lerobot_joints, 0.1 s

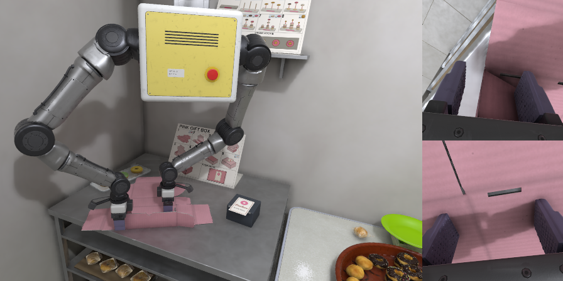R joints 25 1 -112 72 26 -63 12, 148 65 15, 0 0 -100, -100 1 0, 91. L joints -26 43 -55 100 0 -52 -25, 26 253 32, 0 0 -100, 100 -1 0, 60. Torso joints 695. Base. Camera -911 87 722, 92 -18 -34, -17 -98 5
{"right_j1.pos": 25.4, "right_j2.pos": 0.8, "right_j3.pos": -112.1, "right_j4.pos": 71.6, "right_j5.pos": 26.1, "right_j6.pos": -63.2, "right_j7.pos": 12.4, "right_grip.pos": 97, "left_j1.pos": -26.0, "left_j2.pos": 42.5, "left_j3.pos": -55.0, "left_j4.pos": 100.2, "left_j5.pos": -0.4, "left_j6.pos": -51.7, "left_j7.pos": -25.3, "left_grip.pos": 63, "t1.pos": 694.6, "forward.pos": 0.0, "left.pos": 0.0, "turn_left.pos": 0.0}

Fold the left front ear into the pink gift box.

{"right_j1.pos": 24.7, "right_j2.pos": 0.5, "right_j3.pos": -112.7, "right_j4.pos": 69.6, "right_j5.pos": 25.8, "right_j6.pos": -61.6, "right_j7.pos": 11.6, "right_grip.pos": 97, "left_j1.pos": -26.3, "left_j2.pos": 40.4, "left_j3.pos": -55.4, "left_j4.pos": 100.5, "left_j5.pos": -2.3, "left_j6.pos": -53.5, "left_j7.pos": -24.8, "left_grip.pos": 42, "t1.pos": 693.5, "forward.pos": 0.0, "left.pos": 0.0, "turn_left.pos": 0.0}
